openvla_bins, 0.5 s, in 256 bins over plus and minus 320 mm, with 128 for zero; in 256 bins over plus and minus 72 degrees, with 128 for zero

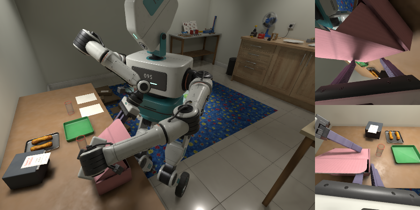R -210 125 745, -58 81 10, -42 -40 81, 22. L -268 200 663, -39 19 90, -26 91 -31, 95. Base. Camera 622, 1 -85 -53

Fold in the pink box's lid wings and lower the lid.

160 111 115 154 141 96 84 128 128 128 128 128 128 190 128 128 128
